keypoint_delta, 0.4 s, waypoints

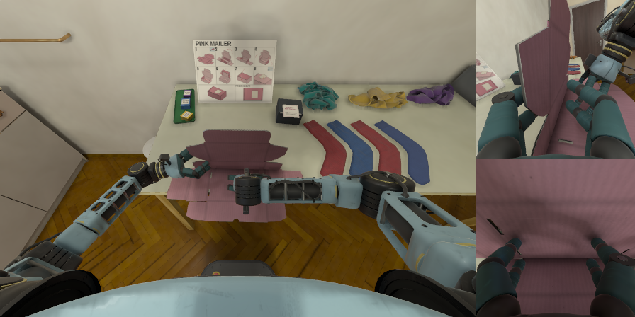R 28 584 308, 1 83 55, -100 0 1, 102, tips 19 -58 131, 19 60 131, -19 58 131, -19 -58 131. L -119 499 351, 97 -5 25, 26 16 -95, 32, tips 19 24 131, 19 -24 131, -19 -23 131, -19 24 131. Base. Head 0 54. Camera 1390, 0 81 58, 100 0 0

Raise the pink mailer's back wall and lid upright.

R499500542506532428495532430t504500500i500505499m500500500r500500500 L502486535499507515497539505t500500500i500500500m500499500r500500500 B500500500
